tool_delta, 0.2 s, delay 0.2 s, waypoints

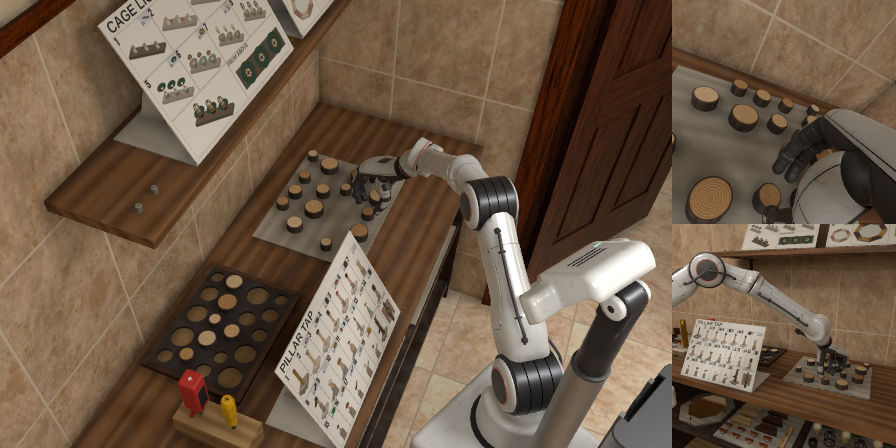R 109 1457 1406, -9 99 -4, -66 -3 75, 41, tips 21 35 176, 34 98 178, 9 98 178, -14 57 94, -30 55 85. Base. Camera 1523, 1 74 67, 100 -1 0

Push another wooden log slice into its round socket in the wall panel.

R503500500500499499501t500500500r500500500l500500500 B500500500
